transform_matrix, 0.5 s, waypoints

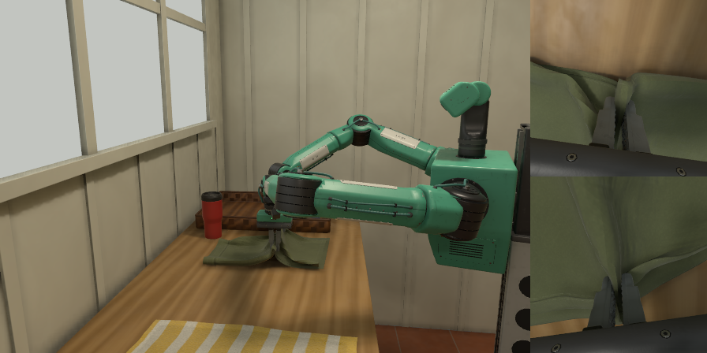R 667 -30 64, 0 0 -100, 96 28 0, 8. L 613 146 63, 0 0 -100, 96 28 0, 8. Base. Camera 70 1350 585, 42 -88 -21, -90 -43 -1
right matrix: -0.281 0.960 0.001 0.667 0.960 0.281 0.002 -0.030 0.002 0.002 -1.000 0.064; gripper: 0.008
left matrix: -0.275 0.961 0.003 0.613 0.961 0.275 -0.003 0.146 -0.004 0.002 -1.000 0.063; gripper: 0.008
base: 0.000 0.000 0.000

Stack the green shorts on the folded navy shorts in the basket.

right matrix: -0.278 0.957 0.081 0.672 0.961 0.277 0.020 -0.032 -0.003 0.083 -0.997 0.264; gripper: 0.006
left matrix: -0.273 0.958 0.083 0.619 0.962 0.272 0.022 0.143 -0.002 0.086 -0.996 0.262; gripper: 0.006
